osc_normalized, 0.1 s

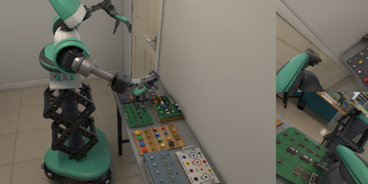R 423 -181 33, -4 -6 -100, -100 1 4, 24, tips 13 19 125, 15 71 125, 7 44 74, -10 40 66, -21 39 60. L 400 201 390, 0 0 -100, -100 0 0, 96, tips 15 12 123, 21 -106 124, 4 -106 125, -13 -107 122, -28 -104 102. Base. Camera 30 -1479 1119, 23 77 -59, 96 -27 2

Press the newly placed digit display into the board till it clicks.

[0.022, 0.026, 0.013, -0.005, -0.001, -0.135, 0.50, 0.009, 0.012, -0.003, 0.000, 0.000, 0.000, 0.000, 0.000, 0.000, 0.000, 0.000, 0.000, 0.000, 0.000, 0.000, 0.000, 0.000, 0.000, 0.000, 0.000, 0.000, -1.00, 0.000, 0.000, 0.000, 0.000, 0.000, 0.000, 0.000, 0.000, 0.000, 0.000, 0.000, 0.000, 0.000, 0.000, 0.000, 0.000, 0.000, 0.000]
